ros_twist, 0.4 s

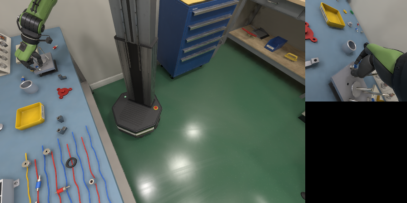R 315 -400 924, -4 -25 -97, 98 -19 0, 12, tips 15 28 125, 15 66 126, 6 44 74, -10 40 66. Base. Camera 581 390 1417, -52 -19 -83, -38 92 2

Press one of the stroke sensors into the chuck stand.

twist: {linear: {x: 0.005, y: -0.001, z: 0.105}, angular: {x: -0.01, y: 0.02, z: -0.49}}
gripper: {position: 0.014}
thumb: {thumb_x: -0.001, thumb_y: -0.005, thumb_z: 0.000}
index: {index_x: 0.000, index_y: 0.003, index_z: 0.000}
middle: {middle_x: 0.000, middle_y: 0.000, middle_z: 0.000}
ring: {ring_x: 0.000, ring_y: 0.000, ring_z: 0.000}
cmd_vel: {linear: {x: 0.000, y: 0.000}, angular: {z: 0.000}}
